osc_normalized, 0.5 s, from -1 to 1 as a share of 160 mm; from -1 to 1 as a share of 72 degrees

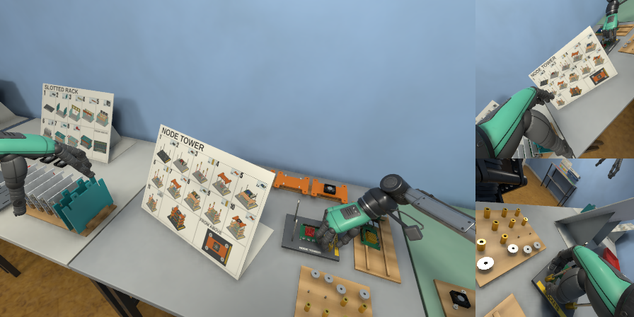R 492 -221 44, 0 6 -100, -15 99 6, 24, tips 15 27 124, 24 66 125, 7 66 125, -10 40 66, -21 39 59. L 383 371 315, 0 0 -100, -88 47 0, 96, tips 15 12 123, 21 -106 124, 4 -106 125, -13 -107 122, -28 -104 102. Base. Head 5 34. Camera 107 8 610, 80 7 -59, 9 -100 0

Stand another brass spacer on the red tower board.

[-0.001, -0.003, 0.343, 0.000, 0.000, 0.000, 0.51, 0.000, 0.000, 0.000, 0.000, 0.000, 0.000, 0.000, 0.000, 0.000, 0.000, 0.000, 0.000, -0.002, -0.001, 0.007, 0.000, 0.000, 0.000, 0.000, 0.000, 0.000, -1.00, 0.000, 0.000, 0.000, 0.000, 0.000, 0.000, 0.000, 0.000, 0.000, 0.000, 0.000, 0.000, 0.000, 0.000, 0.000, 0.000, 0.000, 0.000, 0.000, 0.000]
